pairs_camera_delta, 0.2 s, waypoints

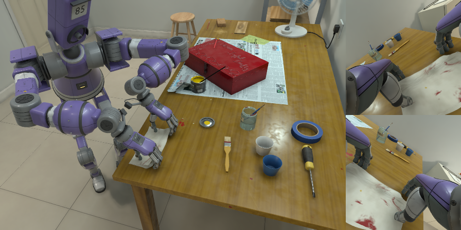R -91 166 984, 9 74 66, 95 14 -28, 54, tips 15 12 124, 21 81 125, 4 81 125, -13 82 122. L -41 67 1101, 7 80 59, -95 -14 29, 54, tips 15 -12 124, 21 -81 125, 4 -81 125, -13 -81 121. Camera 767, -6 -77 -63

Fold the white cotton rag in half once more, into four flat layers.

R: position x=+1 y=+0 z=+0 grip=+1 thumb thumb_x=+0 thumb_y=+0 thumb_z=+0 index index_x=+0 index_y=+1 index_z=+0 middle middle_x=+0 middle_y=+0 middle_z=+0 ring ring_x=+0 ring_y=+0 ring_z=+0 | L: position x=+2 y=+0 z=+0 grip=+1 thumb thumb_x=+0 thumb_y=+0 thumb_z=+0 index index_x=+0 index_y=+0 index_z=+0 middle middle_x=+0 middle_y=-1 middle_z=+0 ring ring_x=+0 ring_y=+0 ring_z=+1
